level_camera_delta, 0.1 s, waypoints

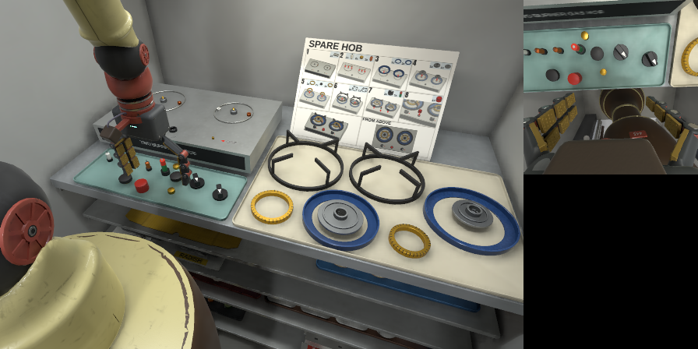R -241 467 532, 0 100 0, 95 0 -33, 132. Base. Camera 1381, -1 66 75, 100 1 0

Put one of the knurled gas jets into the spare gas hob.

R500503506499499500500 B535510500
